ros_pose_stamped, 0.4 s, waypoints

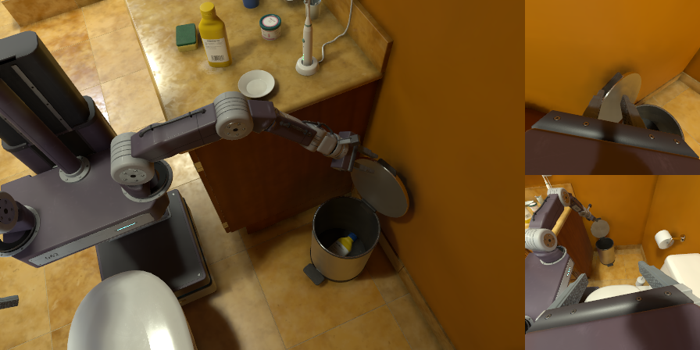R 409 -72 979, -3 79 -61, 99 12 11, 110. L 209 836 631, 24 69 -68, 71 -60 -37, 38. Camera 689 369 1671, -49 12 -87, 38 92 -9
right_pose: {position: {x: 0.4093, y: -0.0717, z: 0.9785}, orientation: {x: -0.579, y: -0.686, z: -0.327, w: 0.296}}
right_gripper: {position: 0.1100}
left_pose: {position: {x: 0.2087, y: 0.8364, z: 0.6307}, orientation: {x: -0.858, y: -0.321, z: -0.255, w: 0.310}}
left_gripper: {position: 0.0378}

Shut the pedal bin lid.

right_pose: {position: {x: 0.4088, y: -0.0717, z: 0.9788}, orientation: {x: -0.579, y: -0.686, z: -0.327, w: 0.296}}
left_pose: {position: {x: 0.1893, y: 0.8461, z: 0.6521}, orientation: {x: -0.866, y: -0.265, z: -0.280, w: 0.319}}
